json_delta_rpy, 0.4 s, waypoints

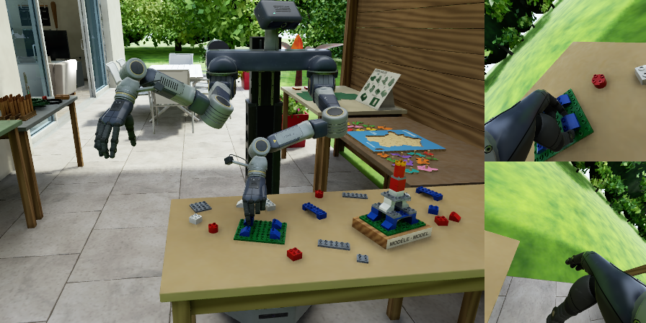R 562 -540 297, 0 0 -100, 91 -41 0, 96, tips 15 -12 123, 21 106 124, 4 106 125, -13 107 122, -28 104 102. L 537 -159 31, 0 0 -100, -96 28 0, 15, tips 14 -26 124, 15 -67 125, 7 -45 63, -10 -43 56, -22 -42 50. Base. Camera 1658 -324 632, -94 12 -33, 12 99 0

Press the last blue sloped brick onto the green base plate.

{"right": {"position": {"x": -0.1, "y": 0.0, "z": 0.1}, "thumb": {"thumb_x": -0.1, "thumb_y": 0.0, "thumb_z": 0.0}}, "left": {"position": {"x": -1.0, "y": -0.2, "z": -3.8}, "grip": 0.00, "thumb": {"thumb_x": 2.0, "thumb_y": -13.0, "thumb_z": -3.0}, "index": {"index_x": 2.0, "index_y": 13.9, "index_z": -3.8}, "middle": {"middle_x": 0.0, "middle_y": 0.0, "middle_z": -0.1}, "ring": {"ring_x": -0.4, "ring_y": 0.5, "ring_z": 0.6}, "little": {"little_x": 0.4, "little_y": 0.0, "little_z": -0.1}}, "base": {"forward": -0.1, "left": 0.2, "turn_left": 0.0}}
